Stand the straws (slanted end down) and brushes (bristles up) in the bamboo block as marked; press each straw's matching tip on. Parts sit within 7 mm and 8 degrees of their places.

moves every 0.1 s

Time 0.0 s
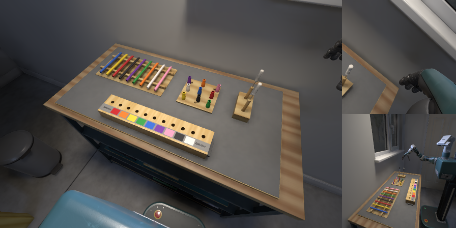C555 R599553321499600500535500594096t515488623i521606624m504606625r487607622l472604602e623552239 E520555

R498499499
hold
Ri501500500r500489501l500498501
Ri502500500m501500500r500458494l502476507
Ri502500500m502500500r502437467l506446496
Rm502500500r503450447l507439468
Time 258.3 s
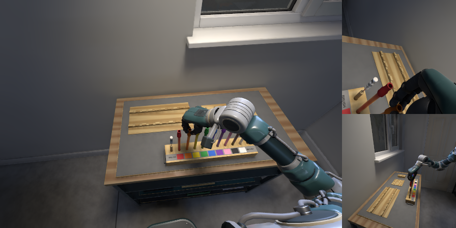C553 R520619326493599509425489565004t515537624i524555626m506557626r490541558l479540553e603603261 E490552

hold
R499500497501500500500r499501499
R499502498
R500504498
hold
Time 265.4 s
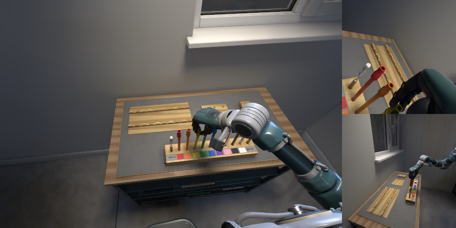C553 R529620327493599512431487571004t515536624i524555625m506556625r490542556l478542551e609600253 E490552

R499502499t500499500i500502500m500501500r500499500
Rt500498500i500502500m500502500
R498501500t500498500i500503500m500502500
Rt500497500m500503500
Rt500499500i500503500r500500501l500500501
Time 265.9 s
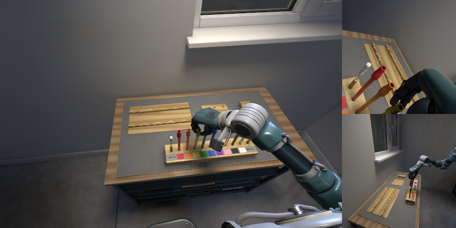C553 R529621327493599511431487571011t514533624i524558625m506560625r490541556l478542551e608600253 E490552

Ri500503500r500499502l501498503
R499499499r500499505l501498505
Ri500501500m501500500l501497504
Rl500499505
Rt500496500i500503500m500504500r500501504
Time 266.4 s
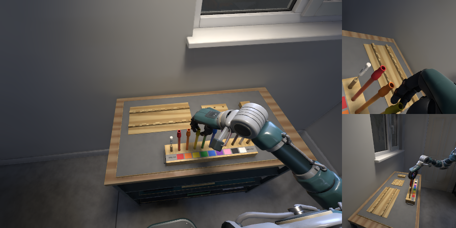C553 R529621327493599512431487571013t515533624i524561625m506561625r490540561l479539556e608600253 E490552

R499499499i500504500m500504500l500501503
R499497499i500503500l501500502
R498488500497500498500r500500502
R500481501493500497500
R510481504491503496500r500499501
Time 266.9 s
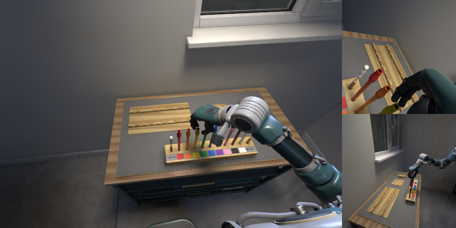C553 R529616327495600507431492572021t514529624i524565625m506565625r490541565l479539560e608598259 E490552

R520487506492507496500r500499501
R520499504495506497500
R513511501497504498500
R505516500
R500514500
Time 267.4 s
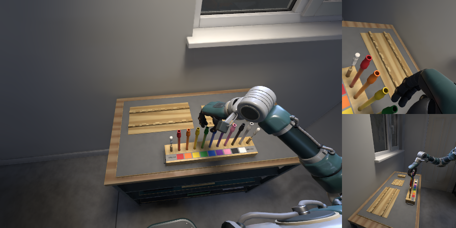C553 R537618329499600498437501577021t514529624i524565625m506565625r490540566l479539560e610595259 E490552

R499508499
R499502499
R499500499
hold
Rt501501500i500497500m500498500
R499499498t501504500i500495500m500495500
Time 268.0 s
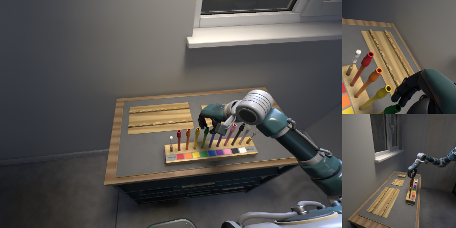C553 R537620329500600498437501577020t515529624i524564625m506564625r490540566l479539560e610595258 E490552

Ri500495500
Ri500494500m500495500
Rt500503501i500494500m500495500
Ri500494500m500495500
Rt500504500i500494500m500495500
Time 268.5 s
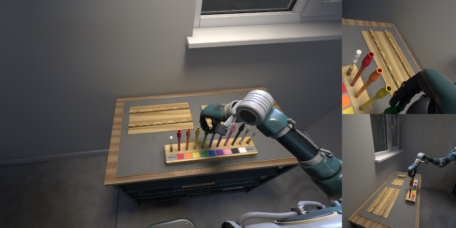C553 R537620329500600498437501577008t515533625i524555626m506557625r490540566l479539560e610595258 E490552

Rt500502500m500499500
Rt500507498i499497499m500498499r500500499
Rt501512496i498497497m500497497r500500497l500500498
Rt501515495i498495497m499495497l501500497
Rt501511497i499495498r500500497
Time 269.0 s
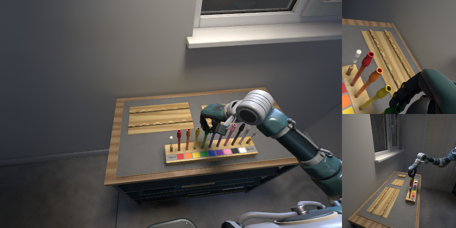C553 R537620329500600498437501577005t515536624i524554625m506557625r490540564l479539558e610595258 E490552

Rt501509497r500500497l501501497
R499500498r500500497
R499499497503500501500r500500497l500500498
R500498496507500503500t501509497r500500497l500500498
R500498496508500503500
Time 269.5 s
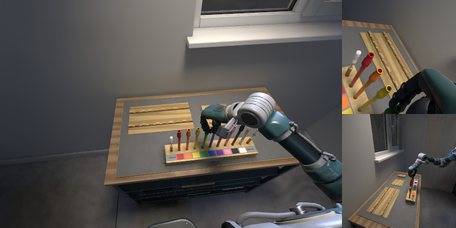C553 R537620329498600503437496577003t515536624i524553625m505556625r490540560l479539554e611595255 E490552

R500498495508500503500t501510497r500501498l500501498
R499498496506500502500i498495498m500494497r500501498l500501498e500504484
R499499497503500501500
R500499498502500501500r499501499l500501499
R500500498m500493497
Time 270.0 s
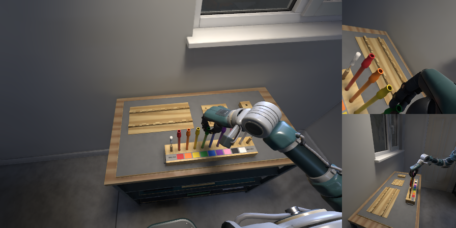C553 R538619328494599512437487577003t515536624i524553625m505556625r490541557l479541552e612596248 E490552

R500502497
R499504498r500502499
hold
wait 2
R499502499t501505499i499497499m500497499
Rt500501500i500499500m500499500
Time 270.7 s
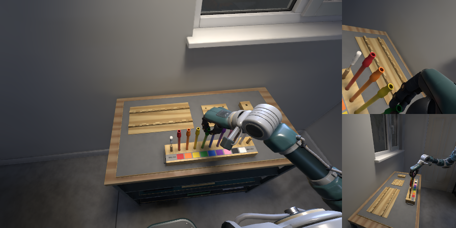C553 R538620328494599512437487577003t515536624i524553625m506556625r490543556l478541551e612596247 E490552

Rt500499500i500501500m500501500
Rt500498500i500502500m500502500
R498502500t500498500i500503500m500503500
Rt500497500i500503500m500503500
hold
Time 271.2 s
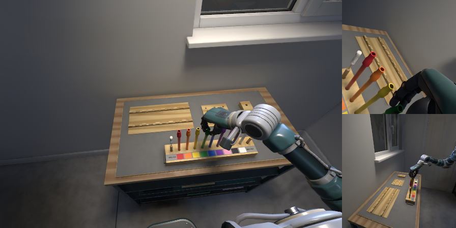C553 R538621328494599512437487577010t515533624i524556626m505559625r490543556l478541551e612597247 E490552

Rt500499500i500505500r500498502l500499502
Rt500501500i500504500r500499504l501497503
Rm501501500r500497505l500498505
Rr500499506
Rl500500502
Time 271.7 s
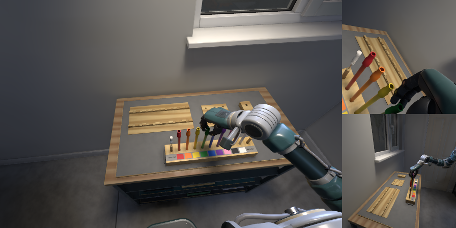C553 R538621328494599512437487577013t515533624i524561625m506561625r490540562l478539556e612597247 E490552

Rt500497500i500503500m500502500r500501503l501500502
Rt500496500i500504500m500504500r500500502
R498497500m500503500r500500502l501500502
R498489500497500499500l500500502
R500482501493501497500
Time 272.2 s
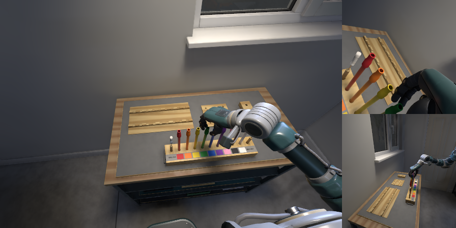C553 R537619328494599510437488577020t515529624i524565625m506565625r490540566l479539559e612596249 E490552

R510482504491504496500
R519487507492506496500
R519499505495506497500
R512511502497504498500
R505516500
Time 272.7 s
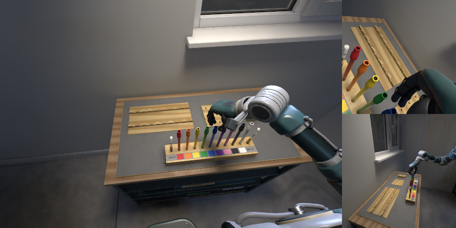C553 R545616330500600498443501582021t515529624i524565625m506565625r490540566l478539559e614590255 E490552

R500514500
R499508500
R499503499
hold
hold
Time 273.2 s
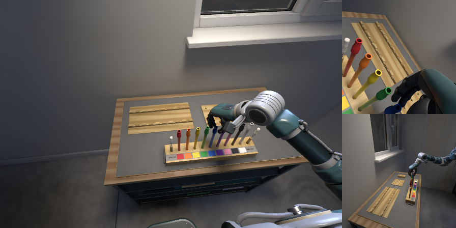C553 R545620330500600498444502583021t515529624i524565625m506565625r490540566l478539559e614592253 E490552

Rt500503500i500497500m500497500
R499499498t500505500i500495500m500495500
Ri500494500m500495500
Rt500504500i500494500m500495500
Rt500504500i500494500m500495500
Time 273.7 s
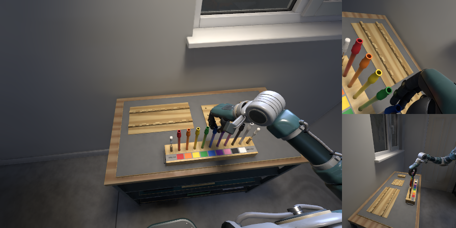C553 R546620330500600498444502583009t515534624i524558626m506558626r490540566l478539559e614592253 E490552

Rt500504500i500494500m500495500
Rt500499500
Rt501505498i499498498m500498498
Rt501511497i499497498m500497498r500500497l501501498
Rt502515495i499496498m499496497
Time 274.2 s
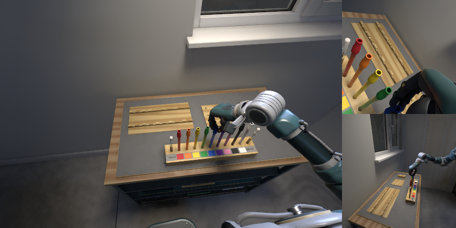C553 R546620330500600498444502583005t515536624i524555625m507556625r490540564l479539558e614592253 E490552

Rt501513496r500500497l501501497
Ri498493498m499493497r500500497
Rl500500498
R499499498502500500500r500500497l500500498
R500499497505500502500
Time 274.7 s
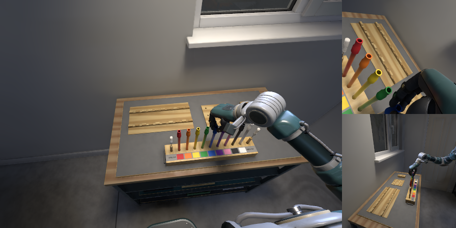C553 R546620330500600500444500583004t515537624i524555626m506556625r490540560l479540555e614592252 E490552

R501498496507500504500r500501497l500501498
R502498496507500505500
R502498497506500504500r500501497l500501498
R502499497505500502500
R501500498503500501500
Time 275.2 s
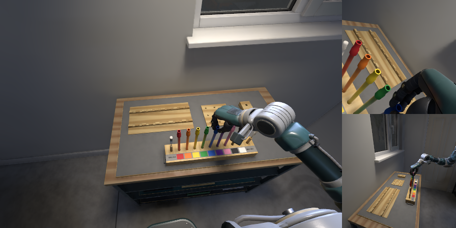C553 R547619329494599511444487582003t515537624i524555626m506556625r490541557l478541552e614594243 E490552

R500500498r499501499l500501499
R499501498501500500500
R499503498
R499503498
hold
